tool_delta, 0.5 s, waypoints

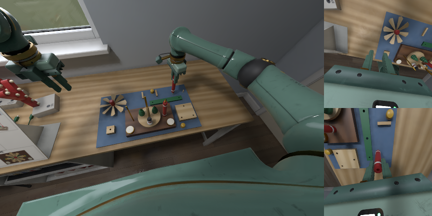R 69 429 447, 0 100 1, -40 0 92, 20. L -377 310 279, 0 100 0, 98 0 21, 26. Base. Camera 569, 0 85 52, 100 0 0

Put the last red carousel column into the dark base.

R641453382500500500480 L500500500 B500500500
